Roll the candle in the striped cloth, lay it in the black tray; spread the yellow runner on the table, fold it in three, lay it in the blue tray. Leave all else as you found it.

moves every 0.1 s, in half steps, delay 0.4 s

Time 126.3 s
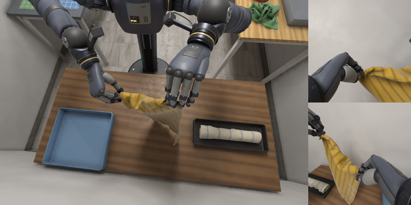C571 R470617292562574474485478404000t514538625i520551626m503546625r488547622l472548609e397572391 L511586278481573434540567563000t514461625i518448626m503447625r488453622l473451610e577611370

R480498406474524512500e508570431 L493516422487492509500
R484500404474522512500e516578428 L491514418484496505500
R487502409476520511500e525580434 L494514423484496505500
R490502421479516511500e529574446 L497510436484498505500
R492502446484512508500e525558461 L497508454488498503500
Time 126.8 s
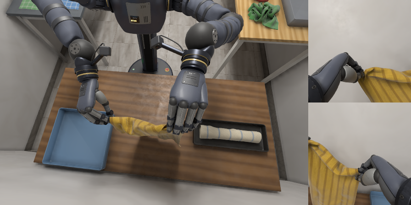C571 R463614269544572446468456416000t514538625i520551626m503546625r488547622l472548609e404581379 L510589261482568429517573566000t514461625i518448626m503447625r488453622l473451610e567614364

R495500465489508505500e517542475 L497502473491498501500
R496498486e508524486 L498498489
R499498498
hold
hold
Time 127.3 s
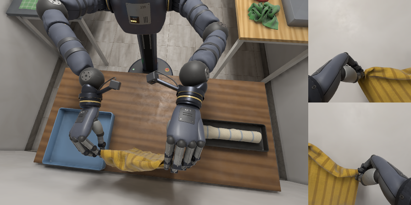C571 R459614248528564428461439431000t514538625i520551626m503546625r488547622l472548609e410598366 L509592243481558421513581557000t514461625i518448626m503447625r488453622l473451610e556617359

hold
hold
hold
hold
hold
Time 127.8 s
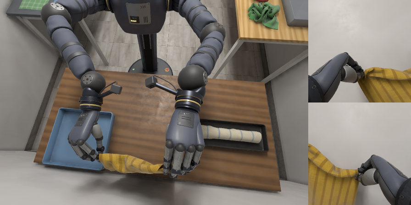C571 R459614247527563427461438432000t514538625i520551626m503546625r488547622l472548609e410599365 L508592242481557420513582556000t514461625i518448626m503447625r488453622l473451610e556617358

R500500500
hold
L500500500
hold
hold
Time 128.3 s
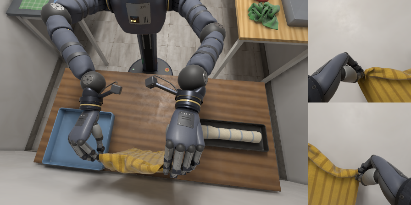C571 R459614247527563427461438432000t514538625i520551626m503546625r488547622l472548609e410599365 L508592242481557420513582556000t514461625i518448626m503447625r488453622l473451610e556617358

hold
hold
hold
hold
hold
